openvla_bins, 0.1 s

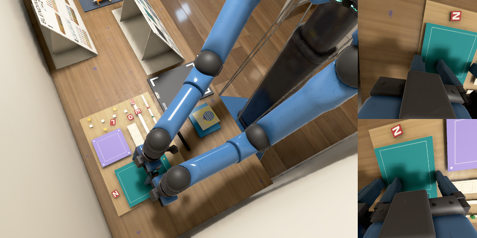R -137 190 988, -33 55 76, -49 -79 36, 94. L -86 284 954, -38 48 79, -44 -84 30, 0. Base. Camera 1022, 6 -39 -92

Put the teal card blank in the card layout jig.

129 124 122 128 128 128 255 129 124 123 128 128 128 1 128 128 128
